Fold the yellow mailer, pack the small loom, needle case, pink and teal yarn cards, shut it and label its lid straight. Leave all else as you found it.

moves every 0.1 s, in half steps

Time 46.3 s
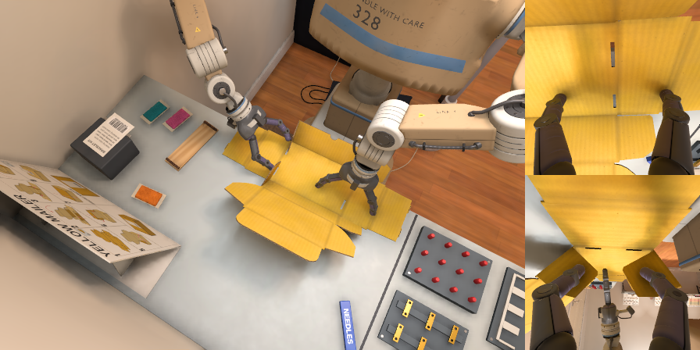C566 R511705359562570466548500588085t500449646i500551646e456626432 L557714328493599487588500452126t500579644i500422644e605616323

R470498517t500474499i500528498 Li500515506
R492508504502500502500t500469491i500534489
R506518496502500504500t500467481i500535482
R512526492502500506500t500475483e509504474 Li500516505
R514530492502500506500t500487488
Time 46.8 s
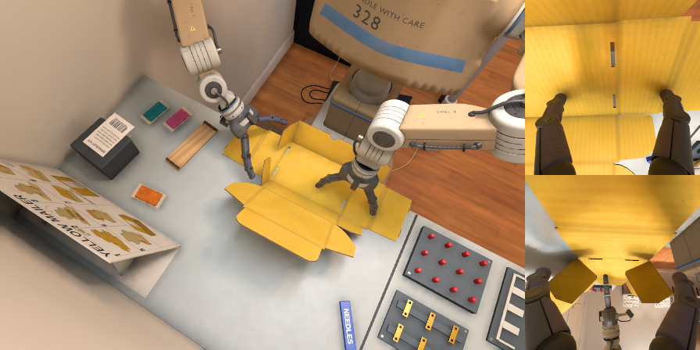C566 R508708361561572467548500588126t500402631i500597632e456626431 L557714328493599488588500452126t500579644i500422645e605616323

R514528494502500506500
R512524496502500504500
R506512498
hold
hold
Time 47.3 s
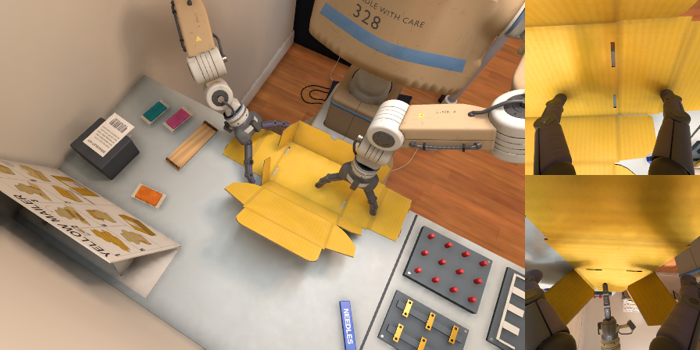C566 R509713360559574468548500588126t500399627i500602629e458628428 L557714328493599488588500452126t500580644i500422644e605616323

Lt500488505
hold
Li500516506
R504498498
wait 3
R514502494
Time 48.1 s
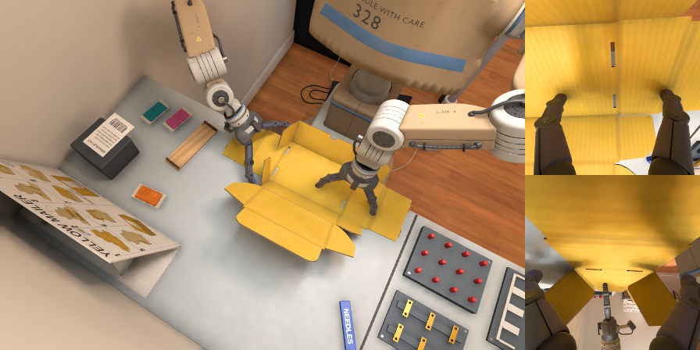C566 R510713359559574468548500588126t500399627i500602629e458628428 L557714328493599487588500452126t500579644i500422645e605616323

R526504487
R536506481 Lt500489504
R536506479
R532504483
R524502489t500506505i500493504
